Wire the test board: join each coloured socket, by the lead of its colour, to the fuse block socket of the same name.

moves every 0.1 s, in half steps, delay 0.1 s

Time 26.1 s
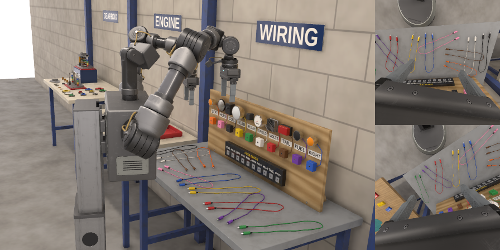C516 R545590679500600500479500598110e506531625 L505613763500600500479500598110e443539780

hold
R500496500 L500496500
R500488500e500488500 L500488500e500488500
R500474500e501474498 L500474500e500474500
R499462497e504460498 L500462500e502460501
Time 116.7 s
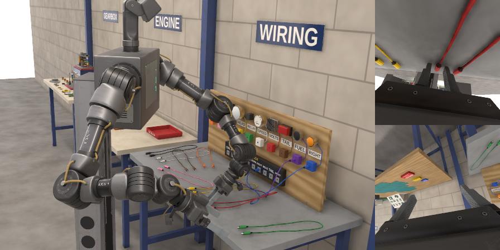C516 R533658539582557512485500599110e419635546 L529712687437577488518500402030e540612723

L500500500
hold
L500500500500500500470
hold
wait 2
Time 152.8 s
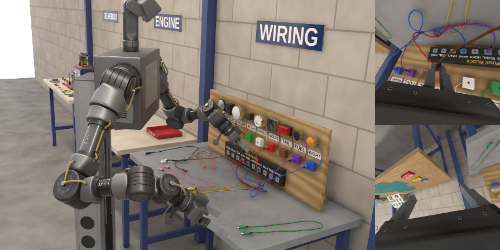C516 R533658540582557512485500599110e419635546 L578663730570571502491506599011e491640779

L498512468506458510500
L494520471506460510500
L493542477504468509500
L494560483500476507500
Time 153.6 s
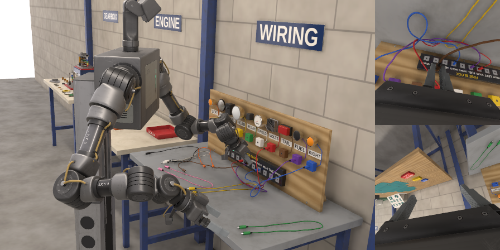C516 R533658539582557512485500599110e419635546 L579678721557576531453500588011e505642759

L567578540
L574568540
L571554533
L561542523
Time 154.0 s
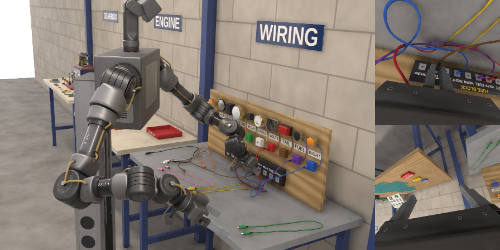C516 R533658540582557512485500599110e419635546 L591693728556577532451499587011e523624768

L546528513
L531518507
L517508503
hold
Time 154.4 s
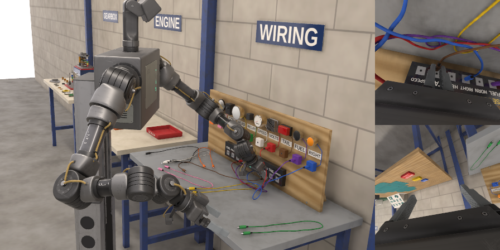C516 R533658540582557512485500599110e419635546 L601700732556577531452500588011e528620765

hold
hold
hold
hold
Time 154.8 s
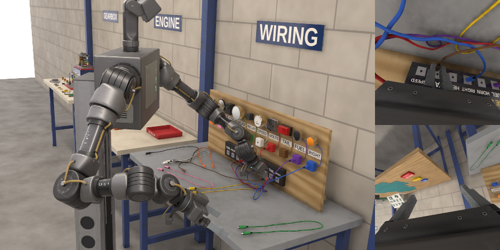C516 R533658540582557512485500599110e419635546 L602700732556577531452500588011e528620765

hold
L502498504
L506498510
L513494517
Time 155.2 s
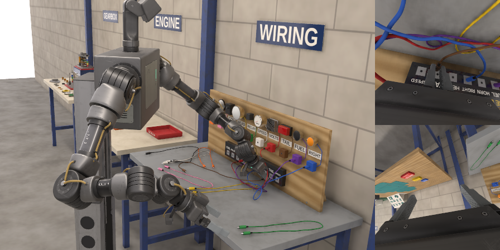C516 R533658539582557512485500599110e419635546 L602700732556577531452500588011e528620765

L516494519500502500500
L519494518
L521498515
L522498513
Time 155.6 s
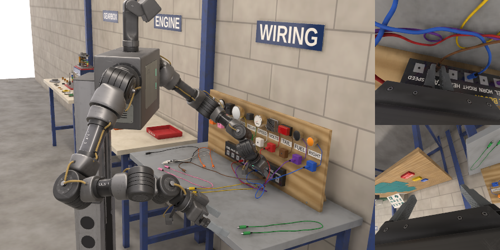C516 R533658539582557512485500599110e419635546 L605699736556577530453500588011e528619766

L526496515
L527498514
L528498515
hold
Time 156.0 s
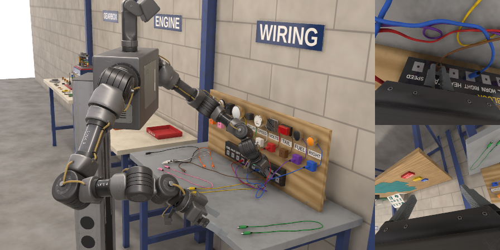C516 R532658539582556512485500599110e419635546 L606699737555578530453499588012e529618765

hold
hold
hold
L509498505
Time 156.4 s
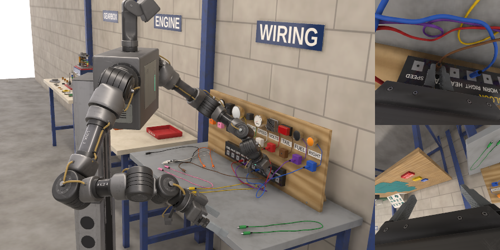C516 R532658539582556512485500599110e419635546 L607699737555578530453499588011e529618765

L500500500
L497500498
hold
hold
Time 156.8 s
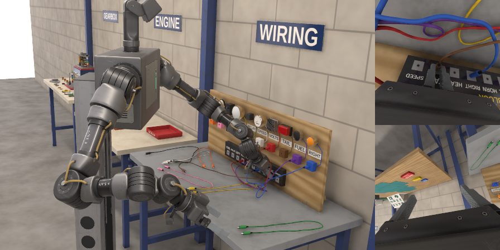C516 R533658540582557512485500599110e419635546 L607699737556577531453500588011e529618766

hold
hold
L498500496500500500519
hold
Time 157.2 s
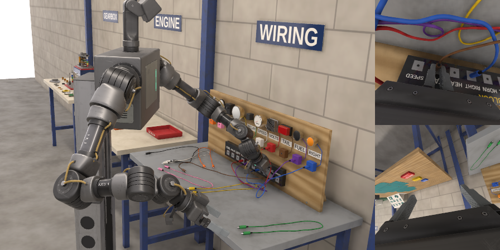C516 R533658540582557512485500599110e419635546 L607699737556577531453500588011e529618766

L498500499
hold
hold
hold
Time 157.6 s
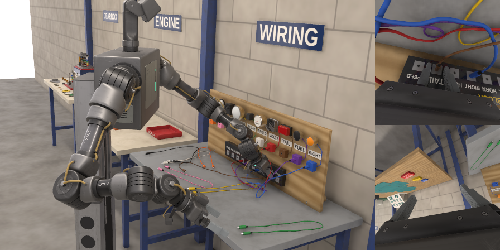C516 R533658539582557512485500599110e419635546 L607699737556577531453500588030e529619766

L498496499
L493490496
L483480490
L468470483
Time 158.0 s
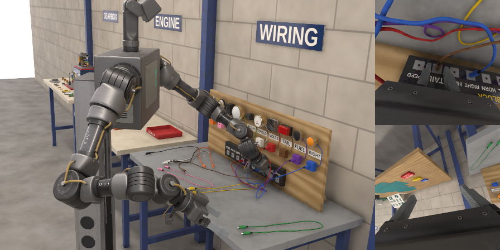C516 R533658539582557512485500599110e419635546 L606698737556577531453500588030e529619766

L449458472e483508518
L431448463e473524514
L422446458e459546499
L422446456
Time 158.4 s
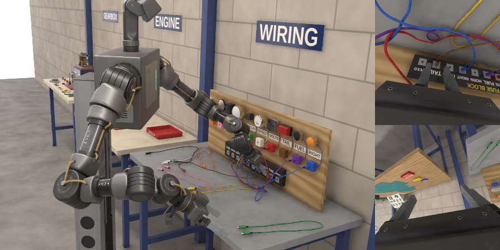C516 R533658540582557512485500599110e419635546 L595689731556577530453500588030e525620770

L424448464500504500500
L427452482497508501500
L428460511496516500500e385580497
L434470540494522499500e394540549
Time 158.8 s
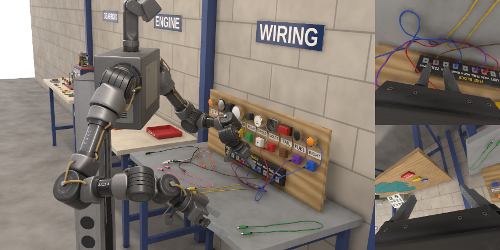C516 R533658539582557512485500599110e419635546 L581679725557578526457502590030e510637764

L438476561492530498500e419490608
L442482573489536498500e436434662
L443490576490540501500e438394689
L440494576490542501500
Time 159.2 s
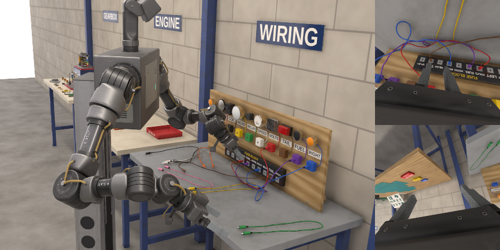C516 R533658540582557512485500599110e419635546 L569675737562578510476507597030e493638781

L438496572490542501500
L436496571490542501500
L436500571490542501500
L437504567493542500500
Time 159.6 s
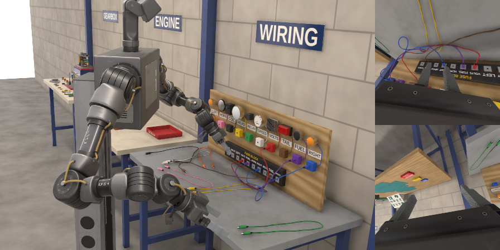C516 R533658540582556512485500599110e419635546 L557674751561578488504513599030e477614811

L435510566496542500500
L431514564497542501500
L429518560497542501500
L427522556497542501500
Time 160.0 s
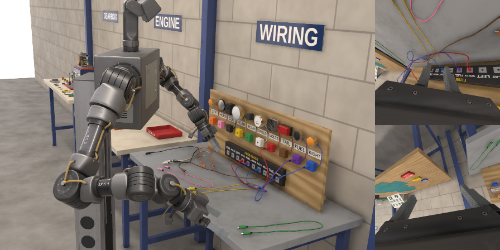C516 R533658540582557512485500599110e419635546 L544676764554578469531516594030e469590823

L422528553500542500500
L422534549504540498500
L419542545505540496500
L418548540504540493500
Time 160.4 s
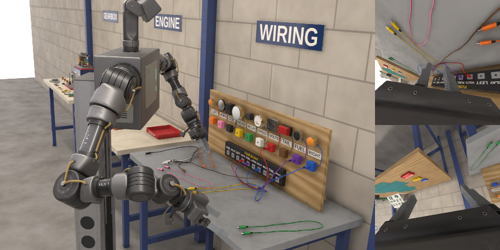C516 R533658539582557512485500599110e419635546 L529682774544578455556515581030e471574826

L414552535505540491500
L414558528506538490500
L418560521507536488500
L428558515507530488500
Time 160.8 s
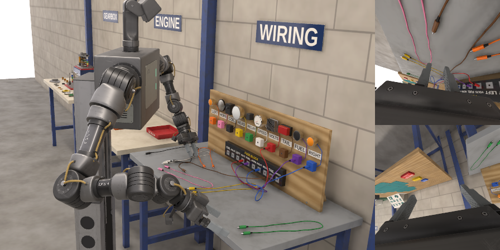C516 R533658540582557512485500599110e419635546 L512692781536577448577508564030e468577826

L441550509506524490500
L459538503502516492500
L477524500501508494500
L488512500501504498500
